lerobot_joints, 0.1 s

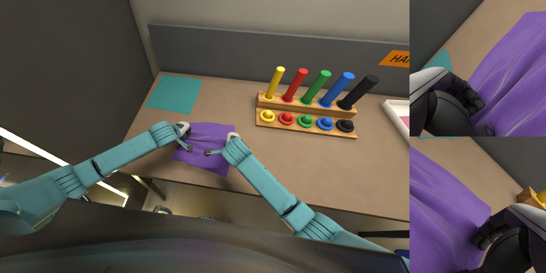R joints 20 7 -49 96 -15 -80 57, 441 -45 816, 1 0 -100, 99 -12 1, 42, tips 15 18 125, 21 74 125, 4 76 125. L joints 25 31 -50 102 8 -64 48, 465 150 815, 2 0 -100, -99 12 -2, 27, tips 16 -30 124, 21 -70 125, 4 -73 126. Torso joints 369. Base. Head 9 57. Camera 117 10 1412, 53 8 -84, 15 -99 0
{"right_j1.pos": 20.3, "right_j2.pos": 7.1, "right_j3.pos": -48.6, "right_j4.pos": 96.3, "right_j5.pos": -14.7, "right_j6.pos": -80.0, "right_j7.pos": 56.7, "right_grip.pos": 44, "right_thumb_x.pos": 15.1, "right_thumb_y.pos": 17.8, "right_thumb_z.pos": 124.8, "right_index_x.pos": 21.0, "right_index_y.pos": 74.0, "right_index_z.pos": 125.3, "right_middle_x.pos": 4.4, "right_middle_y.pos": 75.6, "right_middle_z.pos": 125.4, "left_j1.pos": 25.4, "left_j2.pos": 30.7, "left_j3.pos": -49.9, "left_j4.pos": 102.0, "left_j5.pos": 8.1, "left_j6.pos": -64.3, "left_j7.pos": 47.8, "left_grip.pos": 28, "left_thumb_x.pos": 15.8, "left_thumb_y.pos": -29.9, "left_thumb_z.pos": 123.8, "left_index_x.pos": 20.8, "left_index_y.pos": -70.2, "left_index_z.pos": 125.3, "left_middle_x.pos": 4.5, "left_middle_y.pos": -73.0, "left_middle_z.pos": 125.5, "t1.pos": 369.4, "forward.pos": 0.0, "left.pos": 0.0, "turn_left.pos": 0.0, "pan.pos": 8.5, "tilt.pos": 57.3}

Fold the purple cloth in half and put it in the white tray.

{"right_j1.pos": 20.6, "right_j2.pos": 7.0, "right_j3.pos": -48.2, "right_j4.pos": 97.9, "right_j5.pos": -14.3, "right_j6.pos": -81.6, "right_j7.pos": 55.9, "right_grip.pos": 27, "right_thumb_x.pos": 16.1, "right_thumb_y.pos": 29.8, "right_thumb_z.pos": 122.8, "right_index_x.pos": 21.0, "right_index_y.pos": 67.0, "right_index_z.pos": 124.3, "right_middle_x.pos": 4.4, "right_middle_y.pos": 70.6, "right_middle_z.pos": 124.4, "left_j1.pos": 25.6, "left_j2.pos": 30.9, "left_j3.pos": -49.6, "left_j4.pos": 103.1, "left_j5.pos": 8.5, "left_j6.pos": -65.3, "left_j7.pos": 47.6, "left_grip.pos": 22, "left_thumb_x.pos": 15.7, "left_thumb_y.pos": -32.7, "left_thumb_z.pos": 123.0, "left_index_x.pos": 20.8, "left_index_y.pos": -66.9, "left_index_z.pos": 124.5, "left_middle_x.pos": 4.5, "left_middle_y.pos": -71.0, "left_middle_z.pos": 124.5, "t1.pos": 369.4, "forward.pos": 0.0, "left.pos": 0.0, "turn_left.pos": 0.0, "pan.pos": 8.4, "tilt.pos": 57.4}
